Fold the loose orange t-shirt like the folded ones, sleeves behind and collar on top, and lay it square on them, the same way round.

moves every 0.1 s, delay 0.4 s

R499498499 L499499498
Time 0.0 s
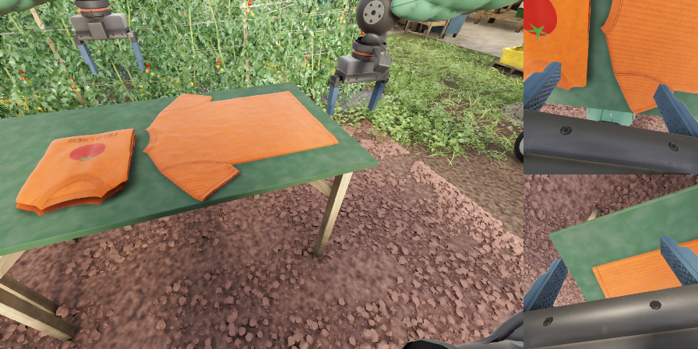C542 R557571392500600500403500477110e649478312 L400555419500600500597500523110e341518307 E487542

hold
R499499498
R500499498e494497509 Le504501506
Re494495510
Re494493511 Le503499506
Re494493511 L499500499e503499506
R499499499e493492512 Le503497506
Re493491512 Le503496506
Re493489513 Le502495506
Re493488513 Le502495506
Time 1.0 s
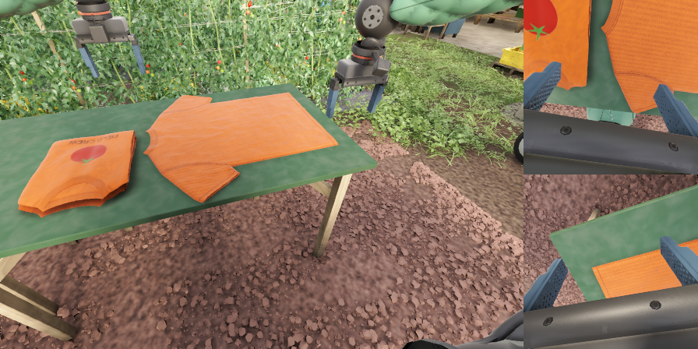C542 R557574391500600500403500477110e649479313 L400558419500600500597500523110e341519307 E487542

Re493487514 L500499498e502494506
Re493487515 Le502493506
R499499498e493486516 Le502492506
Re492485516 Le502492506
Re492485516 Le502492506
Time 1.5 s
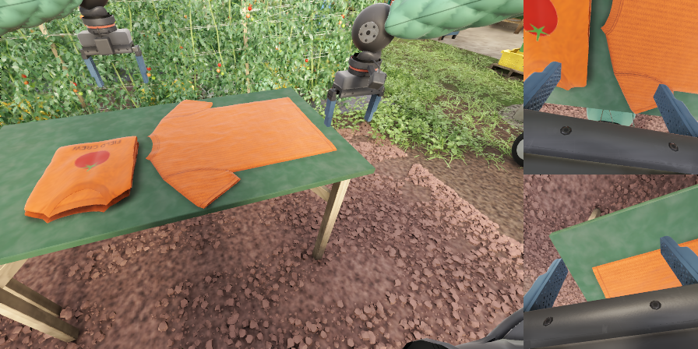C542 R557581392500600500403500477110e649480315 L399565419500600500597500523110e340522307 E487542

Re491485516 Le502492506
Re491484516 Le503491506
Re491485516 Le503492506
Re491487516 Le503493506
Re491487516 Le503493506
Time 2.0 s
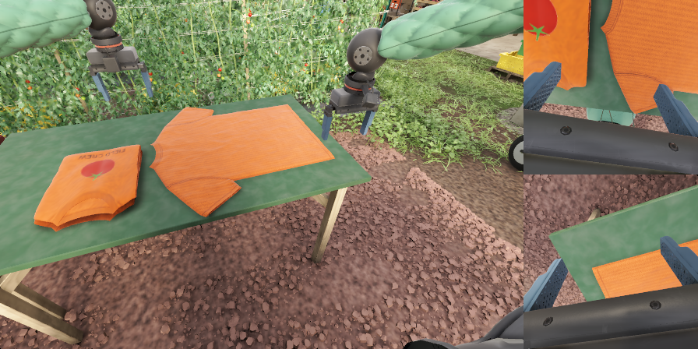C542 R557591391500600500403500477110e648483318 L400575419500600500597500523110e339527307 E487542

Re491487516 Le503493507
Re491487517 Le503492507
Re491487517 Le504492507
Re490487517 Le504492507
Re490488517 Le504492507
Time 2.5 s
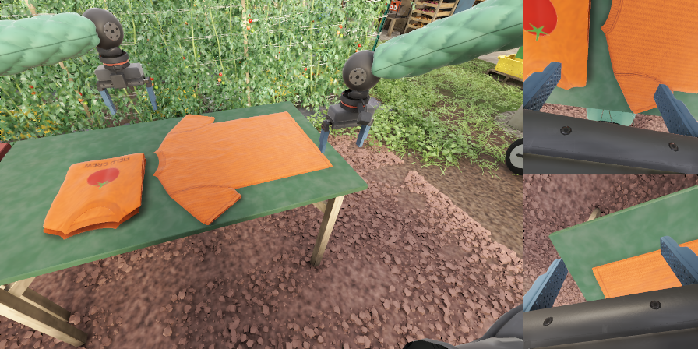C542 R557602391500600500403500477110e646485323 L400587419500600500597500523110e338531307 E487542

Re490487517 Le504492507
Re490488517 Le504492507
Re489488517 Le505492507
Re489489517 Le505493507
R500497499e490489517 Le505493507
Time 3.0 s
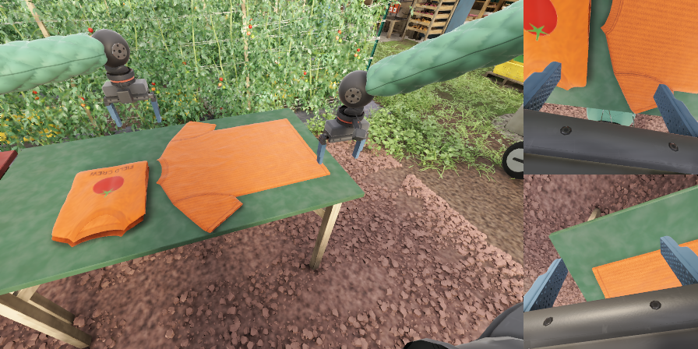C542 R557613391500600500403500477110e644488328 L400598418500600500597500523110e337536307 E487542

Re489489518 Le505491507
Re489489517 Le505492507
R499498498e489492516 L499498498e506495507
Re491496513 Le506497507
Re492497512 Le506497507
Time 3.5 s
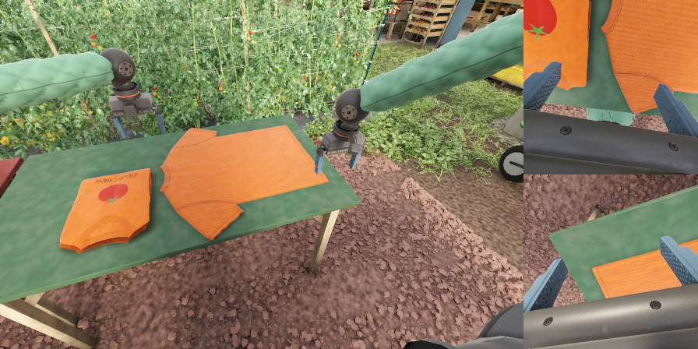C542 R557623391500600500403500477110e642492332 L400607418500600500597500523110e337541308 E487542

hold
Re492498510 Le506500507
hold
Re493499509 Le506501507
hold
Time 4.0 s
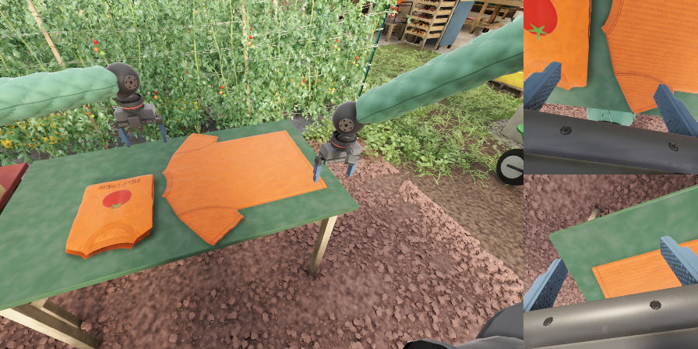C542 R557632391500600500403500477110e640495336 L400616418500600500597500523110e337544308 E487542

hold
hold
hold
E503502
E521513
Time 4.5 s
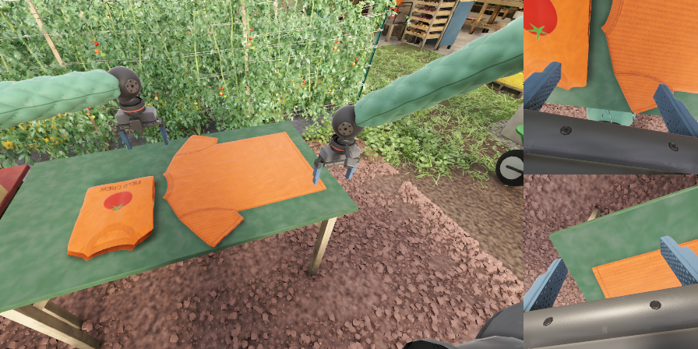C542 R557633391500600500403500477110e639496337 L400618418500600500597500523110e337545308 E487542

E548531
E573547
E580552
E564541
L499498499
hold
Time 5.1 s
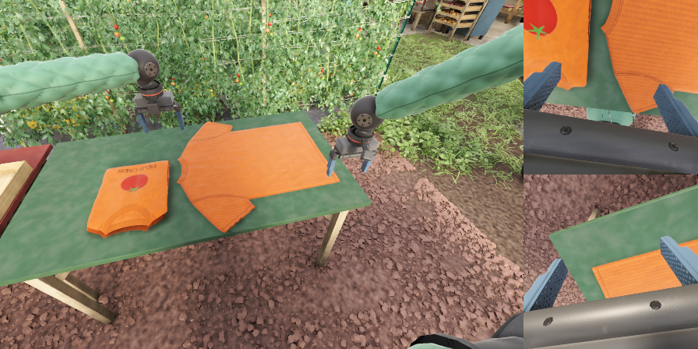C546 R574632384500600500401500488110e650495322 L420616428500600500599500512110e347544325 E493546

hold
hold
hold
hold
hold
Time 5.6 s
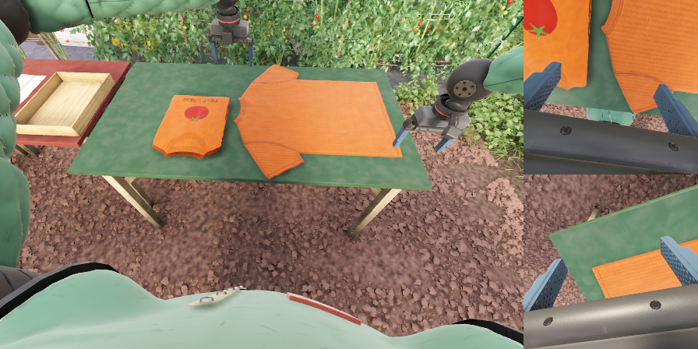C556 R612629361500600500401500514110e668492282 L475613445500600500599500486110e377541365 E508556

hold
L498499498
L498499497 B502499500
L497499496 B503499500
L497499497 B503499500
L497499496 B504498500
L496498494 B505498500
L496498493 B506498500
L495498493 B506497500
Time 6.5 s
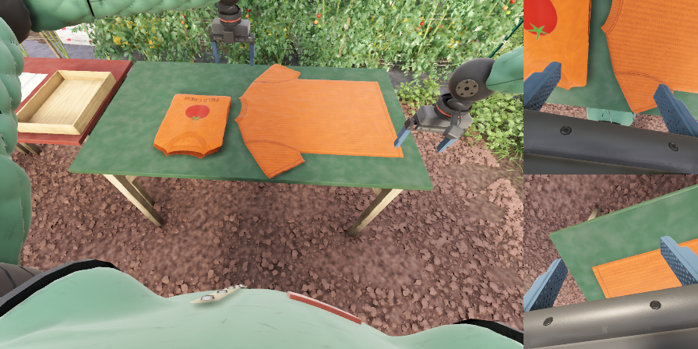C556 R612629361500600500401500514110e668492282 L475613444500600500599500486110e376541365 E508556

L495498492 B507497500
L495498491 B508497500
L494499491 B509496500
R499498499 L493499491 B509496500
L494499490 B510496500
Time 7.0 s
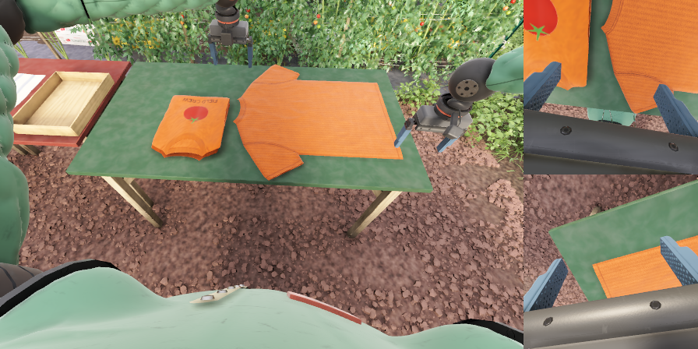C556 R612629361500600500401500514110e669492282 L473613441500600500599500486110e374541363 E508556

L494498488 B511496500
L493499488 B511495500
L492499488 B512495500
L492499487e498500499 B512495500
L492498487 B513495500
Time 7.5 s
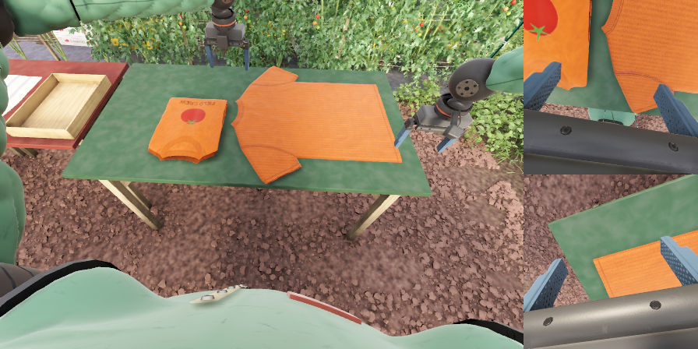C556 R612629361500600500401500514110e669492282 L471613437500600500599500485110e369541361 E508556

L492498486 B513494500
L491499486 B514494500
L491499485 B515494500
L491498486 B515494500
L491499485 B515494500
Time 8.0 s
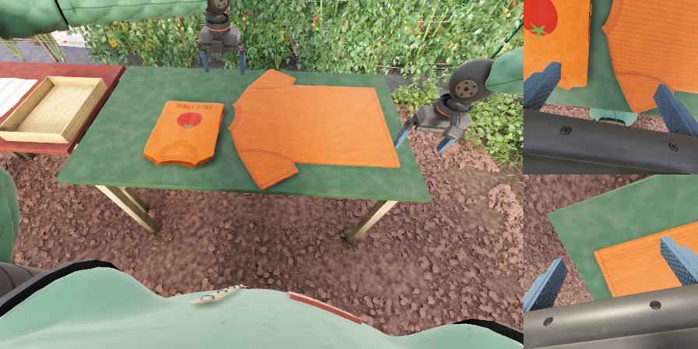C556 R612629361500600500401500514110e669492282 L467614431500600500599500486110e364541358 E508556

L490498484 B516493500
L490499484 B516493500
L491499484e495500496 B516493500
L491499483 B516493500
L490498484 B516493500
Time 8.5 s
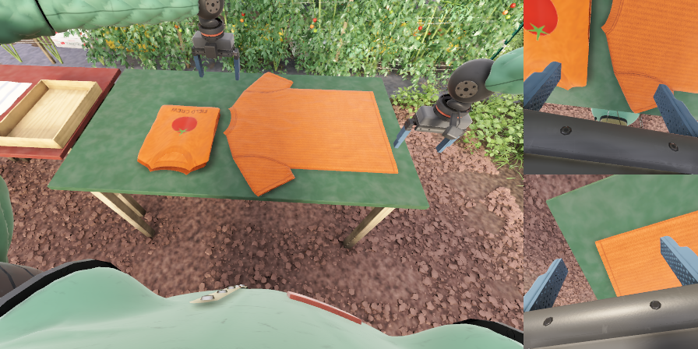C556 R612629361500600500401500514110e669492283 L463614424500600500599500486110e358542354 E508556

L490498483 B516493500
L490499483 B517493500
L490499483 B517493500
L490499484 B517493500
L490499484 B517493500
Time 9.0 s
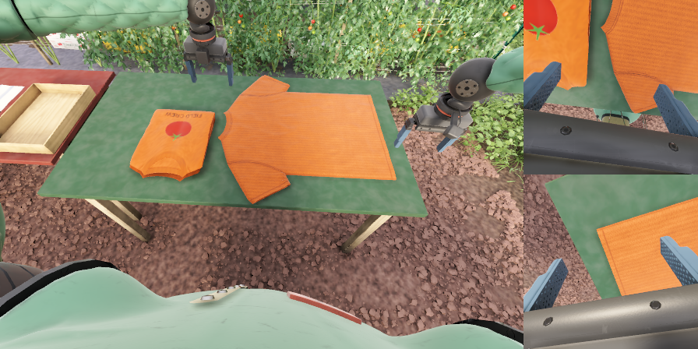C556 R612629361500600500401500514110e669492282 L458613416500600500599500486110e351541349 E508556

L491499483 B517493500
L490498483e494499494 B517493500
L490498483 B516493500
L491498484 B516494499
L491499483 B516494499
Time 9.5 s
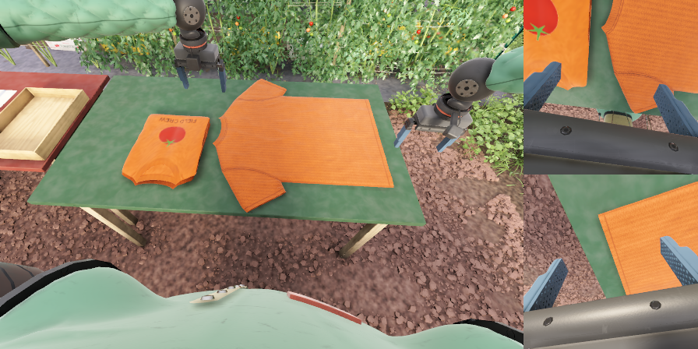C556 R612629362500600500401500514110e669492283 L453613408500600500599500486110e345541343 E508556

L491499484 B516494500
L491499485 B515493501
L491499486 B515493500
L492499485 B515494500
L492498485 B514494500
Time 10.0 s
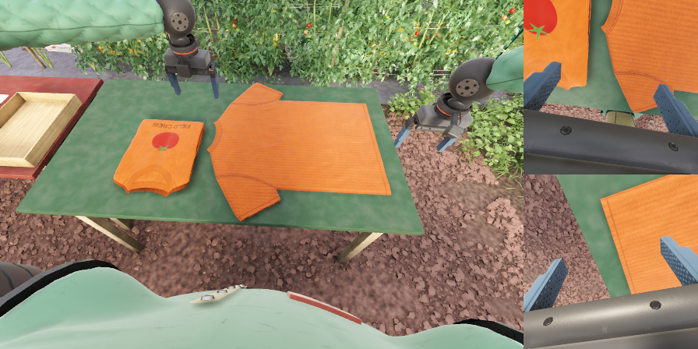C556 R612628362500600500401500514110e669492283 L449613399500600500599500485110e339541337 E508556

L492498485 B514494500
L492499486e496499495 B514494500
L492499487 B513495500
L493499487 B513495500
L494499488 B512495500
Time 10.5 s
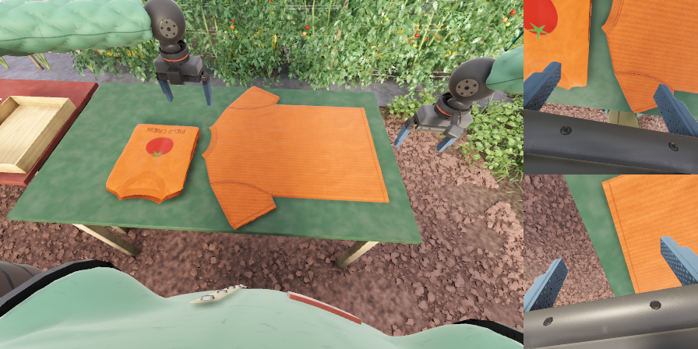C556 R612628362500600500401500514110e669492282 L444613392500600500599500486110e334542331 E508556

L494498489 B511495500
L494498489 B510495500
L494498489 B510496500
L495499489 B510496500
L495499491 B509497500
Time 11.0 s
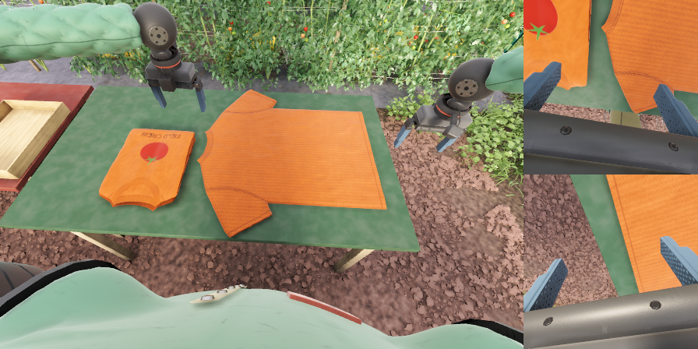C556 R612629362500600500401500514110e669492283 L441613386500600500599500486110e330542326 E508556

L495499492 B508497500
L496499493 B507497500
L496498492 B507497500
L497498493 B506497500
L498498494 B505498500
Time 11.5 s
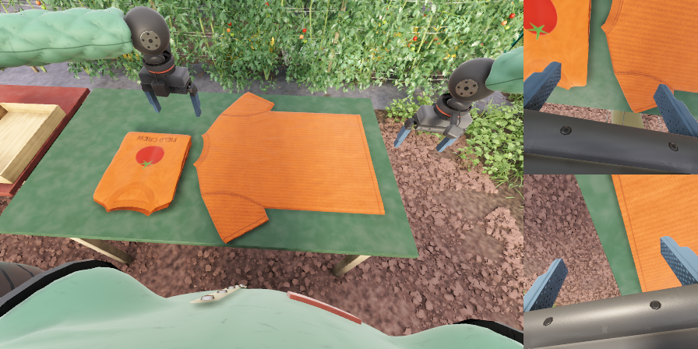C556 R612629362500600500401500514110e669492283 L438613382500600500599500486110e327543322 E508556

L498499495 B504498500
L498499496 B503499500
L498499496 B502499500
B502499500
hold
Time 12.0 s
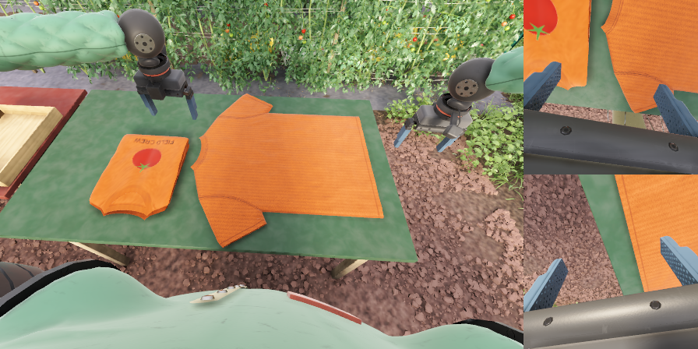C556 R612629362500600500401500514110e669492282 L436613379500600500599500486110e325543319 E508556

hold
hold
hold
hold
hold
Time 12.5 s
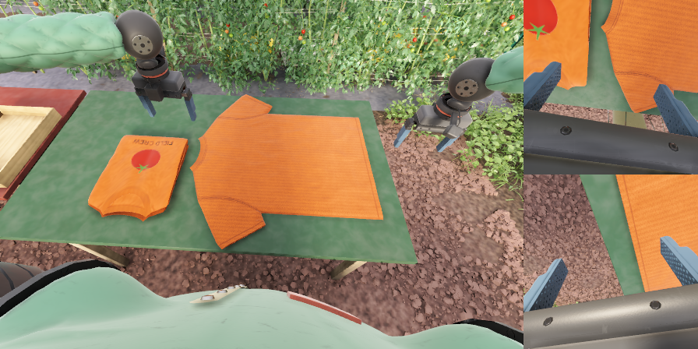C556 R612629362500600500401500514110e669492282 L436613378500600500599500486110e325543319 E508556

R501499499
R503498498
R505497498
R506496497501500500500
R507496497
R509496496e499499501
R510496496501501499500
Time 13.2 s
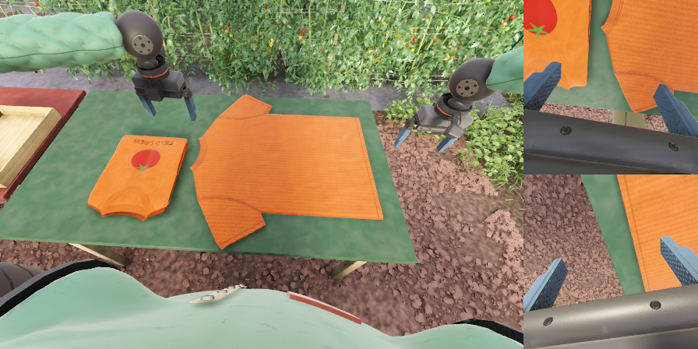C556 R613628362500600500401500514110e669492281 L436613378500600500599500486110e325543319 E508556

R511495496
R512495495501500499500
R513494495502500500500e502500494
R515494494e502498493
R516494494502501500500e503499492
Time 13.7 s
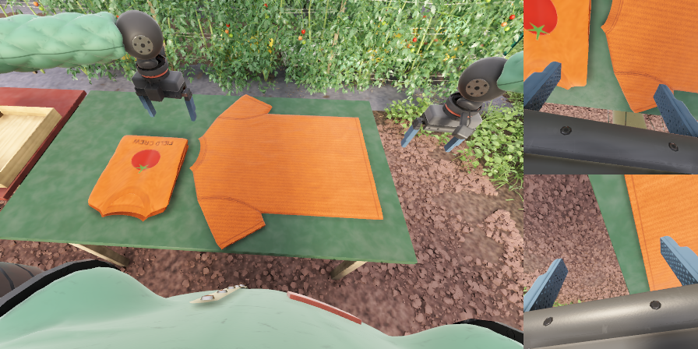C556 R618627361501600502401501515110e671491277 L436613378500600500599500486110e325543319 E508556

R516494493e503500492
R517494492502500499500e503500491
R517494492e504501489
R518494491502500500500e505501487
R518494491502500500500
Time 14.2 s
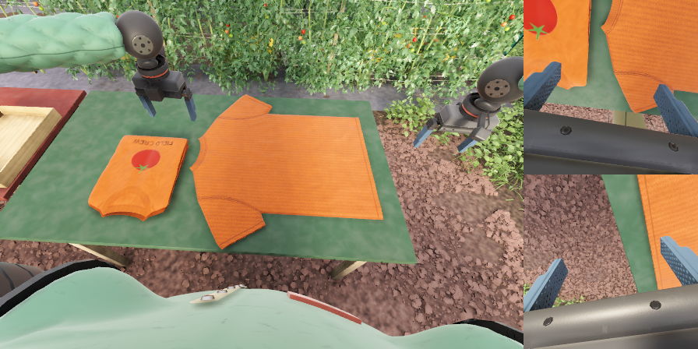C556 R625625358501600504401500516110e673490269 L436613378500600500599500486110e325543319 E508556

R518494490502501500500
R517495489502501500500e504502487
R517495489502500500500e504501486
R517496488502500500500e505503486
R517497488502500500500e506506484
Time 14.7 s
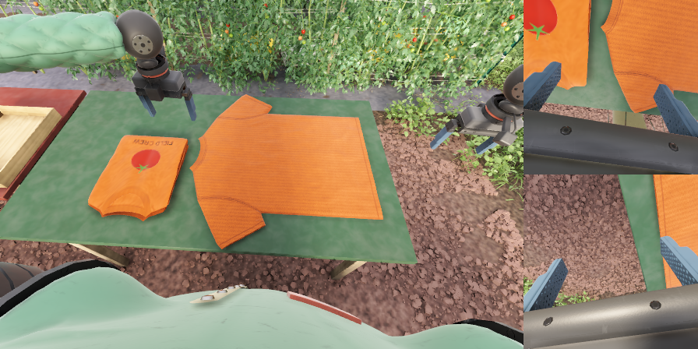C556 R634622354501600508401500516110e677490258 L436613378500600500599500486110e325543319 E508556

R516498487503500500500e506507483
R514498487503499501500e506508483
R513498487503499501500e507510482
R512500487502499501500e507511483
R511502487502499501500
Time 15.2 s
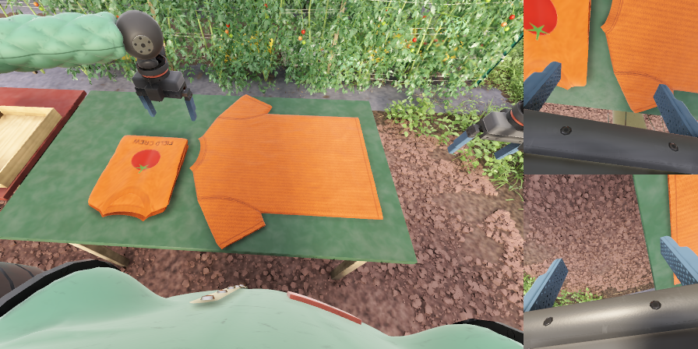C556 R642621349500599511401499516110e680491248 L436613378500600500599500486110e325543319 E508556

R509502487503499502500
R507503487503499502500e507516482
R506504488503498502500e508519483
R504505489503498502500e508521484
R502506489503497502500e508524484
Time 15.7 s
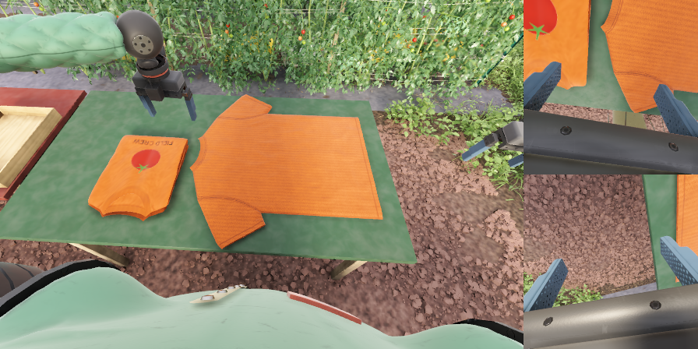C556 R649622344498599516401495514110e683496236 L436613379500600500599500486110e325543319 E508556

R500508490503497502500e508526485
R499509490502497502500e508527486
R497510490502496502500e508530486
R496511490502496502500e508532486
R494512491502496502500e508533487
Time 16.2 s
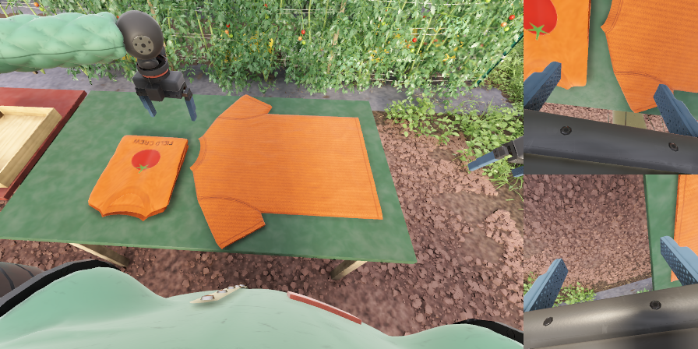C556 R651625338493597522401490510110e686504224 L436613379500600500599500486110e325543320 E508556

R493513490501495502500e507535489
R492514491500495501500e507535491
R491515491500494501500e506535494
R490516492500494501500e506534494
R488517492500494501500e505534497
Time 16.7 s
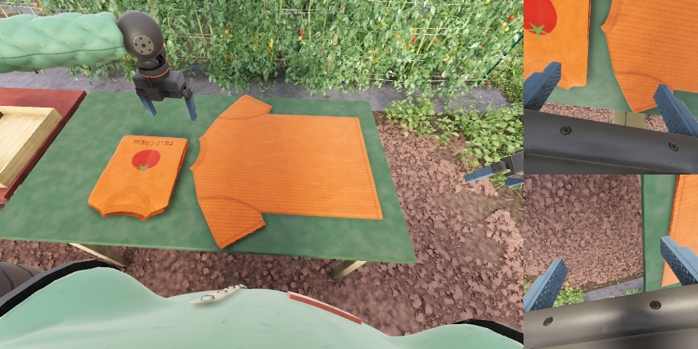C556 R650633333487596524401486501110e689518214 L436613379500600500599500486110e325543320 E508556

R486516493500493501500e504535499
R485516494500492501500e504534500
R484516496500492501500e504533502
R482516497500492501500e504532504
R480516497500491501500e503532507
